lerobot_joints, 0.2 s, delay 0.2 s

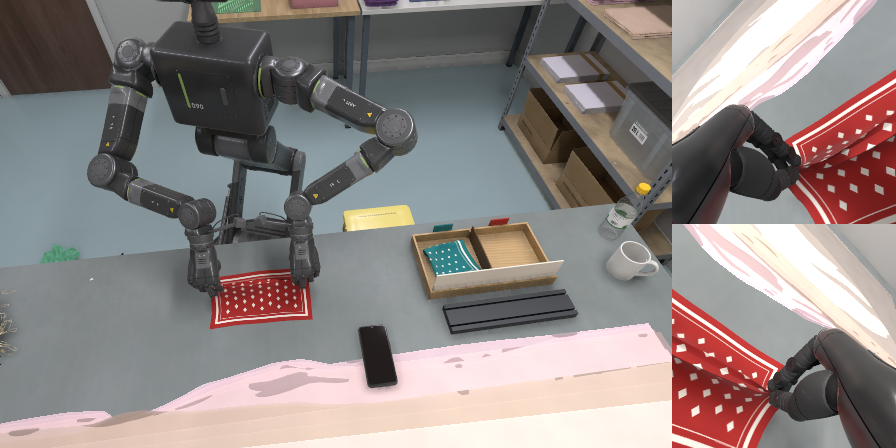R joints 58 2 -79 83 24 -74 60, 479 121 75, 0 0 -100, 94 33 0, 0, tips 15 36 125, 24 46 124, 8 49 126, -10 43 56, -22 42 51. L joints 86 70 -119 122 26 -60 98, 407 333 76, 0 0 -100, -95 -32 0, 0, tips 16 -36 124, 25 -46 124, 6 -47 125, -10 -43 56, -22 -41 51. Torso joints 310. Base. Camera 997 555 1081, -62 -13 -77, -21 98 1
{"right_j1.pos": 57.9, "right_j2.pos": 2.5, "right_j3.pos": -78.7, "right_j4.pos": 82.8, "right_j5.pos": 23.8, "right_j6.pos": -73.8, "right_j7.pos": 59.8, "right_grip.pos": 0, "right_thumb_x.pos": 14.8, "right_thumb_y.pos": 35.7, "right_thumb_z.pos": 125.5, "right_index_x.pos": 23.9, "right_index_y.pos": 45.7, "right_index_z.pos": 124.2, "right_middle_x.pos": 8.2, "right_middle_y.pos": 48.5, "right_middle_z.pos": 125.9, "right_ring_x.pos": -9.9, "right_ring_y.pos": 42.7, "right_ring_z.pos": 55.7, "right_little_x.pos": -21.7, "right_little_y.pos": 41.8, "right_little_z.pos": 51.0, "left_j1.pos": 85.8, "left_j2.pos": 70.1, "left_j3.pos": -118.9, "left_j4.pos": 121.8, "left_j5.pos": 25.7, "left_j6.pos": -60.5, "left_j7.pos": 97.5, "left_grip.pos": 0, "left_thumb_x.pos": 15.5, "left_thumb_y.pos": -35.6, "left_thumb_z.pos": 124.4, "left_index_x.pos": 24.6, "left_index_y.pos": -46.4, "left_index_z.pos": 124.5, "left_middle_x.pos": 5.9, "left_middle_y.pos": -47.3, "left_middle_z.pos": 125.1, "left_ring_x.pos": -9.8, "left_ring_y.pos": -42.5, "left_ring_z.pos": 56.0, "left_little_x.pos": -21.7, "left_little_y.pos": -41.5, "left_little_z.pos": 51.1, "t1.pos": 310.0, "forward.pos": 0.0, "left.pos": 0.0, "turn_left.pos": 0.0}

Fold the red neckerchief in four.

{"right_j1.pos": 69.0, "right_j2.pos": -2.3, "right_j3.pos": -77.9, "right_j4.pos": 72.3, "right_j5.pos": 34.6, "right_j6.pos": -72.1, "right_j7.pos": 55.2, "right_grip.pos": 0, "right_thumb_x.pos": 16.3, "right_thumb_y.pos": 55.2, "right_thumb_z.pos": 118.7, "right_index_x.pos": 21.0, "right_index_y.pos": 40.6, "right_index_z.pos": 121.2, "right_middle_x.pos": 5.7, "right_middle_y.pos": 39.8, "right_middle_z.pos": 121.2, "right_ring_x.pos": -9.7, "right_ring_y.pos": 43.0, "right_ring_z.pos": 55.7, "right_little_x.pos": -21.1, "right_little_y.pos": 41.1, "right_little_z.pos": 51.4, "left_j1.pos": 96.1, "left_j2.pos": 69.7, "left_j3.pos": -115.6, "left_j4.pos": 115.8, "left_j5.pos": 41.9, "left_j6.pos": -60.0, "left_j7.pos": 83.6, "left_grip.pos": 0, "left_thumb_x.pos": 16.6, "left_thumb_y.pos": -51.5, "left_thumb_z.pos": 118.9, "left_index_x.pos": 21.7, "left_index_y.pos": -40.0, "left_index_z.pos": 122.1, "left_middle_x.pos": 5.4, "left_middle_y.pos": -41.3, "left_middle_z.pos": 121.7, "left_ring_x.pos": -9.7, "left_ring_y.pos": -43.0, "left_ring_z.pos": 55.7, "left_little_x.pos": -21.4, "left_little_y.pos": -41.5, "left_little_z.pos": 51.0, "t1.pos": 309.7, "forward.pos": -0.1, "left.pos": 0.0, "turn_left.pos": 0.0}
